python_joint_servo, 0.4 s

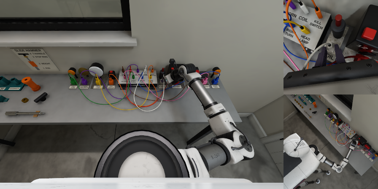R joints 81 67 -88 103 -103 64 163, 781 -155 852, 47 32 -82, 58 -82 1, 23. Torso joints 664. Base. Head 0 55. Camera 242 0 1445, 57 0 -82, 0 -100 0
arm.servo_j([1.409, 1.165, -1.528, 1.797, -1.802, 1.111, 2.849])
arm.gripper.move(0.023)
torso.move(0.664)
base.move(0.000, 0.000, 0.000)
head.move(0.000, 0.959)

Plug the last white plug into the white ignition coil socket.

arm.servo_j([1.419, 1.175, -1.518, 1.811, -1.789, 1.123, 2.852])
arm.gripper.move(0.024)
head.move(-0.002, 0.959)
